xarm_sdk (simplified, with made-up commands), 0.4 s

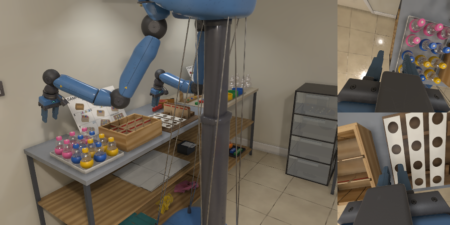R 488 -238 172, 26 0 -97, 0 -100 -1, 20. L 520 519 291, 34 0 -94, 0 -100 1, 44. Base. Camera -754 1197 740, 58 -75 -32, -79 -61 -3
right.set_servo_cartesian([488.1, -237.7, 172.2, -179.7, -15.0, -0.2])
right.set_gripper_position(178)
left.set_servo_cartesian([520.3, 519.2, 291.4, 179.7, -20.1, 0.3])
left.set_gripper_position(402)
base.move(0.0, 0.0, 0.0)

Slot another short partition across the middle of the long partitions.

right.set_servo_cartesian([488.6, -341.4, 172.9, -180.2, -15.0, -0.6])
left.set_servo_cartesian([520.4, 519.3, 291.3, 179.7, -20.1, 0.3])
base.move(0.2, 0.0, 0.0)
